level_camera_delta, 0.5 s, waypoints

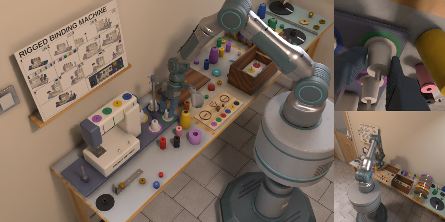R 18 1286 1156, -14 93 -33, 74 -12 -66, 35. Base. Camera 1341, 0 74 68, 100 0 0

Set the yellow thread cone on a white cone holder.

R510477505496494502507
